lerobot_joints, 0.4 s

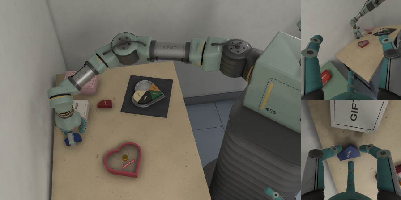R joints 85 70 -108 56 -103 84 36, 440 -649 31, 0 0 -100, -25 97 0, 51, tips 0 -34 146, 29 17 146, -29 17 146. L joints 31 29 -10 115 -96 84 -146, 443 69 285, 6 -100 -7, -99 -7 12, 142, tips 0 82 147, 71 -41 147, -71 -41 147. Torso joints 355. Base. Camera 842 38 1139, -50 -38 -77, -59 81 -1
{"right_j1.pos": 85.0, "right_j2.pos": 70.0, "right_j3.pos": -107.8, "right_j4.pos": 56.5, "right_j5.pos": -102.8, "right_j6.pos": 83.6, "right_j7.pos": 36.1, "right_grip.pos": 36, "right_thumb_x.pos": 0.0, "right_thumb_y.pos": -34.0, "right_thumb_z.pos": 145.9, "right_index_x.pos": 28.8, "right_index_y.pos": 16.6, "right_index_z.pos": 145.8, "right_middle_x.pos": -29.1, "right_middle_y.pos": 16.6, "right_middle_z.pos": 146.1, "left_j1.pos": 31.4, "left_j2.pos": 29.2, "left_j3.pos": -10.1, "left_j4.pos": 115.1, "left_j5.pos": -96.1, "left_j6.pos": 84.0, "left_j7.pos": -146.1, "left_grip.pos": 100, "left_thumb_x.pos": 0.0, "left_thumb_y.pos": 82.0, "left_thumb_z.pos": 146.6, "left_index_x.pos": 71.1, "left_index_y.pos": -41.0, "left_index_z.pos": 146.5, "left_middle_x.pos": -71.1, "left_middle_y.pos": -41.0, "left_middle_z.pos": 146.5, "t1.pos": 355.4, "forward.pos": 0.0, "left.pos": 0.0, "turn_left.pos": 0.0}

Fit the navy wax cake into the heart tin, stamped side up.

{"right_j1.pos": 84.0, "right_j2.pos": 69.9, "right_j3.pos": -107.5, "right_j4.pos": 56.3, "right_j5.pos": -102.2, "right_j6.pos": 82.6, "right_j7.pos": 36.4, "right_grip.pos": 32, "right_thumb_x.pos": 0.0, "right_thumb_y.pos": -29.7, "right_thumb_z.pos": 147.1, "right_index_x.pos": 25.5, "right_index_y.pos": 14.5, "right_index_z.pos": 146.8, "right_middle_x.pos": -25.4, "right_middle_y.pos": 14.7, "right_middle_z.pos": 146.8, "left_j1.pos": 31.4, "left_j2.pos": 29.2, "left_j3.pos": -10.1, "left_j4.pos": 115.1, "left_j5.pos": -96.0, "left_j6.pos": 84.0, "left_j7.pos": -146.0, "left_grip.pos": 100, "left_thumb_x.pos": 0.0, "left_thumb_y.pos": 82.0, "left_thumb_z.pos": 146.6, "left_index_x.pos": 71.1, "left_index_y.pos": -41.0, "left_index_z.pos": 146.5, "left_middle_x.pos": -71.1, "left_middle_y.pos": -41.0, "left_middle_z.pos": 146.5, "t1.pos": 355.4, "forward.pos": 0.0, "left.pos": 0.1, "turn_left.pos": 0.0}
